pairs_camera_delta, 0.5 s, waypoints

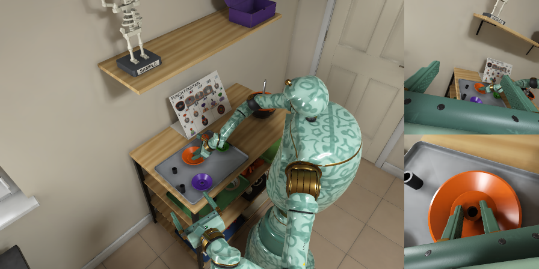R -46 128 1682, -65 46 60, 16 -69 70, 30. L -38 230 901, -48 -54 69, 85 -49 21, 110. Base. Camera 1289, -4 -72 -70

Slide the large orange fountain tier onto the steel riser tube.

R: position x=+43 y=-78 z=-15 rotation rx=+0.3 ry=+4.1 rz=+3.8 grip=-8 | L: position x=+0 y=+0 z=+0
